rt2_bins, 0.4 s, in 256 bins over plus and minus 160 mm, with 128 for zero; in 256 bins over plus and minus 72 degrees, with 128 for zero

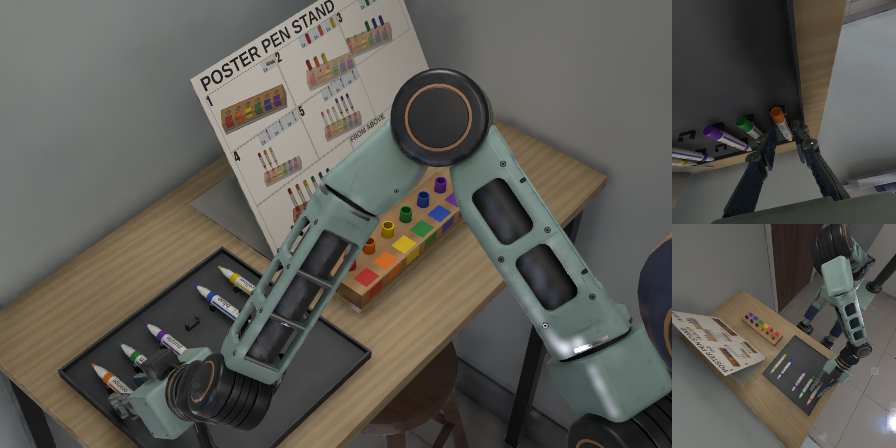R 582 199 36, 71 -1 -70, 1 100 0, 28. Camera -75 555 1067, 46 -52 -72, -75 -67 0

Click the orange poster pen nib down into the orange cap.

0 128 128 127 129 128 128 255
